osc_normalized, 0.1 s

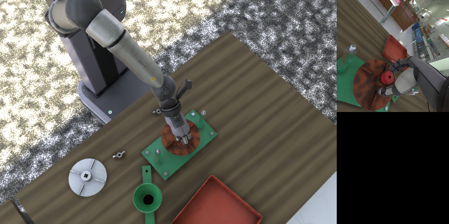R 577 -163 134, 0 0 -100, 93 -36 0, 49, tips 12 2 104, 20 64 105, 5 64 105, -8 34 55. Base. Camera 765 -439 1139, -25 28 -93, 75 67 0

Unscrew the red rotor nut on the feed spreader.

[-0.002, -0.001, 0.002, -0.007, 0.011, -0.319, -0.03, 0.001, -0.027, 0.001, 0.000, 0.000, 0.000, 0.000, -0.006, 0.006, 0.000, -0.002, 0.008, 0.000, 0.000, 0.000]
